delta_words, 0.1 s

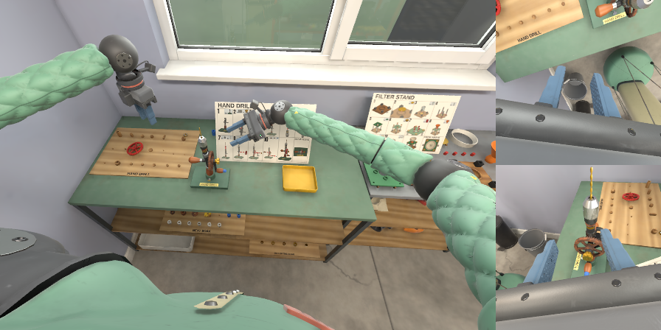R -61 595 601, -90 40 -18, -25 -13 96, 59. L -332 476 567, -1 100 0, 81 0 -58, 36. Base. Camera 896, 0 79 61, 100 0 0

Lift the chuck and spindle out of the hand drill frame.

R left 26 down 17 away 5 tipnear 5 cw 5 tipleft 6 L right 27 down 42 near 26 cw 9 tipright 1 B500500500
